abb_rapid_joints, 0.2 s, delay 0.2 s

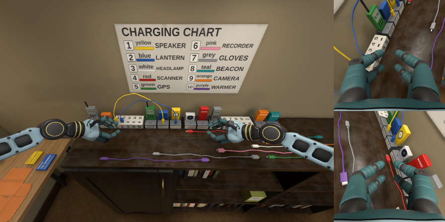R joints 47 76 -67 111 107 -26 19, 516 -205 101, 51 65 -56, 85 -30 42, 18, tips 19 -17 131, 19 17 131, -19 18 131, -19 -18 131. L joints 72 79 -92 110 111 -26 24, 520 240 103, 51 -59 -62, -86 -37 -36, 23, tips 19 19 131, 19 -20 131, -19 -20 131, -19 20 131. Torso joints 871. Base. Head 0 43. Camera 136 0 577, 73 0 -68, 0 -100 0
T_ROB_R: MoveAbsJ [47.4,75.7,-67.0,111.0,107.2,-25.6,19.0], vmax, fine, tool0;
T_ROB_R: g_MoveTo 18.3;
T_ROB_R: Set_thumb [18.6,-17.4,131.0];
T_ROB_R: Set_index [18.6,17.1,131.1];
T_ROB_R: Set_middle [-18.6,18.1,131.3];
T_ROB_R: Set_ring [-18.6,-18.1,131.1];
T_ROB_L: MoveAbsJ [72.4,79.3,-92.0,109.9,110.9,-26.1,23.6], vmax, fine, tool0;
T_ROB_L: g_MoveTo 22.9;
T_ROB_L: Set_thumb [18.6,19.3,130.8];
T_ROB_L: Set_index [18.6,-19.7,131.1];
T_ROB_L: Set_middle [-18.6,-19.6,131.0];
T_ROB_L: Set_ring [-18.6,19.8,131.4];
Set_torso [871.0];
Set_base [0.0,0.0,0.0];
Set_head [0.1,43.0];

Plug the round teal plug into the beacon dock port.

T_ROB_R: MoveAbsJ [61.5,64.7,-69.3,98.8,94.2,-63.1,28.3], vmax, fine, tool0;
T_ROB_R: Set_index [18.6,17.1,131.2];
T_ROB_R: Set_middle [-18.6,17.3,131.2];
T_ROB_L: MoveAbsJ [81.3,66.0,-92.6,99.0,99.3,-57.3,30.8], vmax, fine, tool0;
T_ROB_L: g_MoveTo 22.8;
T_ROB_L: Set_index [18.6,-19.7,131.0];
Set_base [-0.1,0.1,0.0];
